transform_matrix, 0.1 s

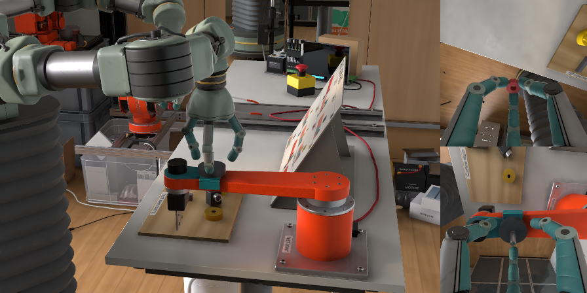R 389 -397 200, 0 -1 -100, 24 -97 1, 66, tips 0 -41 146, 35 21 147, -35 21 147. L 580 19 169, 0 0 -100, 0 -100 0, 21, tips 0 18 146, 16 -9 146, -16 -9 147. Base. Camera -361 -1359 723, 58 72 -38, 78 -63 -1
right matrix: 0.971 0.241 0.000 0.389 0.241 -0.970 -0.013 -0.397 -0.003 0.012 -1.000 0.200; gripper: 0.066; thumb: 0.000 -0.041 0.146; index: 0.035 0.021 0.147; middle: -0.035 0.021 0.147
left matrix: 1.000 0.001 -0.002 0.580 0.001 -1.000 0.002 0.019 -0.002 -0.002 -1.000 0.169; gripper: 0.021; thumb: 0.000 0.018 0.146; index: 0.016 -0.009 0.146; middle: -0.016 -0.009 0.147
base: 0.000 0.000 0.000

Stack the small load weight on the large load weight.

right matrix: 0.921 0.390 0.001 0.409 0.390 -0.921 -0.011 -0.384 -0.004 0.011 -1.000 0.213; gripper: 0.056; thumb: 0.000 -0.036 0.146; index: 0.031 0.018 0.147; middle: -0.031 0.018 0.147
left matrix: 1.000 0.001 -0.001 0.579 0.001 -1.000 0.001 0.020 -0.001 -0.001 -1.000 0.169; gripper: 0.006; thumb: 0.000 0.010 0.143; index: 0.007 -0.003 0.142; middle: -0.007 -0.003 0.141
